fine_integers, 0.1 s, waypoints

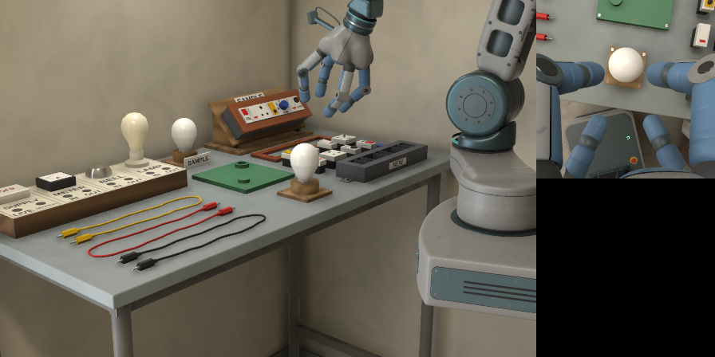R 425 -231 1058, 41 -10 -91, -79 -54 -30, 62, tips 0 -40 157, 40 0 157, 0 40 157, -40 0 157. Camera -6 1264 1368, 33 -90 -29, -94 -35 -1
42491,-23123,105817,-25837,14419,-6240,6167,0,-4030,15738,4001,0,15701,0,4037,15748,-4043,0,15699

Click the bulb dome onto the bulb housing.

done
